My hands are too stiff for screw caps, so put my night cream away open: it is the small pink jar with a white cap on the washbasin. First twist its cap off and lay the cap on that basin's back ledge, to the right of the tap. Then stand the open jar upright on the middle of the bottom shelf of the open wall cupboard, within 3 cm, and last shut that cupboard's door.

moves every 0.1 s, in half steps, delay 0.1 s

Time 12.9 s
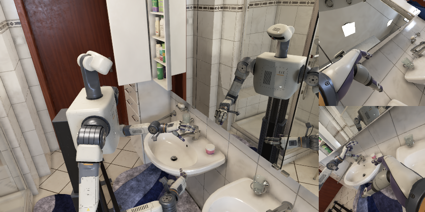C527 R506714468463531587591492541096t515488623i523606624m506606625r490540566l479539560e424702394 L536704545581558487447580528096t515512623i523394624m506394625r490460566l479461560e409712581

R520566510514484512500 L570586572500484564500e599504494
R523564510514480515500 L573584575503486564500e612492508
R525564511514478518500 L575586579506486563500
R525564511514478518500 L576588580506486563500
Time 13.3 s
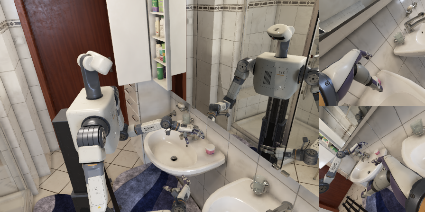C527 R510727470450518585586496552096t515488623i523606624m506606625r490540566l479539560e435707403 L550724561546588494414547520096t515512623i523394624m506394625r490460566l479461560e429713580

R522562511514480518500 L571584573505486561500
R516548509509484514500 L555562559504490546500
R512532505506490508500 L535538536503494530500
L514518518502496513500
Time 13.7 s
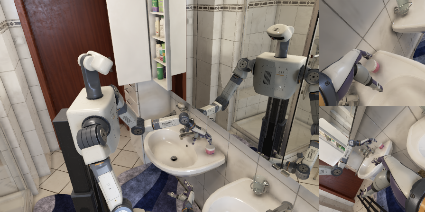C527 R514739473437502577577500563096t515488623i523606624m506606625r490540566l479539560e452708414 L563742576506600499401506512096t515512623i523394624m506394625r490460566l479461560e455705582

R497504500
hold
hold
L511502502t500495501i500507501m500506500
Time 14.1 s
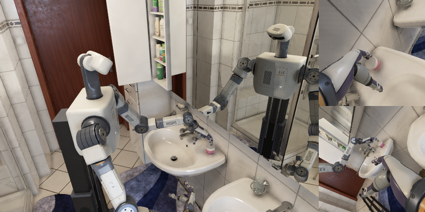C527 R514741473435500576576500565096t515488623i523606624m506606625r490540566l479539560e455707416 L565744578500600500401500511096t515512623i523394624m506394625r490460566l479461560e460703582

L526504507t500490501i500508501m500510500
L543506511t500492501i500507501m500505500
L555510516t500497500i500501500
L556518518t500493501i500504500m500503500r500499499l500500499
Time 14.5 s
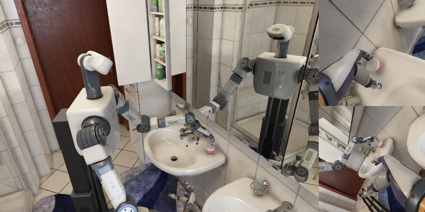C527 R515741473435500576576500565096t515488623i523606624m506606625r490540566l479539560e455707416 L570745579500600500401500511086t515503624i523403625m506402625r490460566l479461560e464700581

L545526513t500499500i501501500m500503500r500499500
L526534507t500494500i500502500m500503500r500500499
L510534504t500503500i500499500r500500501
L500528500t500503500
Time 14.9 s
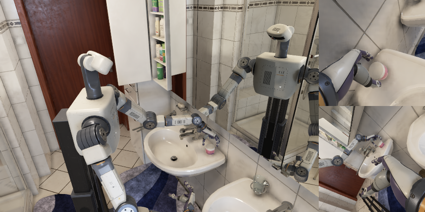C527 R515741473435500576576500565096t515488623i523606624m506606625r490540566l479539560e455707416 L579751582500600500401500511080t515499625i524405626m506404625r490460566l479461559e475693579

L500518500l500500501
hold
Lm500499500
hold
